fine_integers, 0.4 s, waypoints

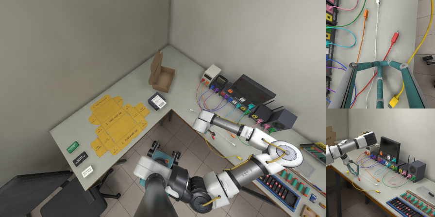R 496 -241 13, 35 -40 -85, -55 64 -53, 0, tips 0 -7 199, 4 0 199, -4 0 199. Base. Camera 162 16 931, 34 16 -93, 42 -91 -1
49602,-24118,1331,-9891,26673,-7682,0,0,-737,19934,359,1,19887,-435,-38,19901,0,0,0

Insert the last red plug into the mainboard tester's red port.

46465,-21114,1803,-9929,26707,-7643,53,0,105,19637,-542,-317,19500,521,-292,19503,-4,8,0
